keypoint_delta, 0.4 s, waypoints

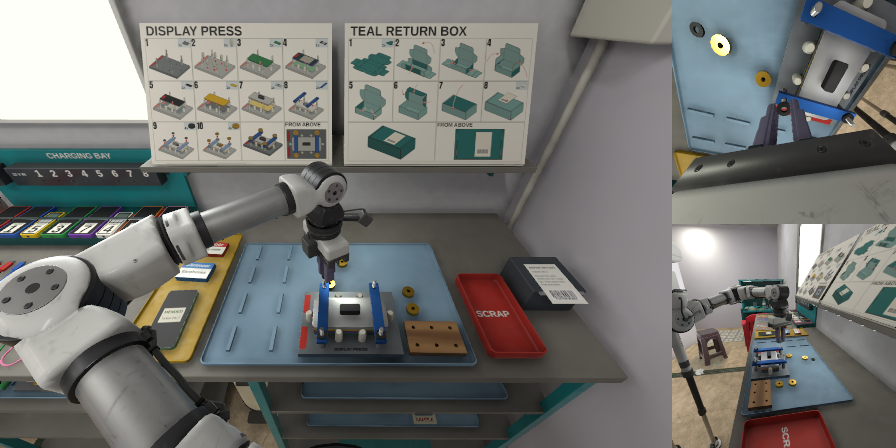R -22 457 408, 0 100 -1, 50 -1 -86, 18. Base. Head 0 38. Camera 563, 0 62 79, 100 0 0

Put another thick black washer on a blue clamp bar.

R497504499503499495495499507 B500500500
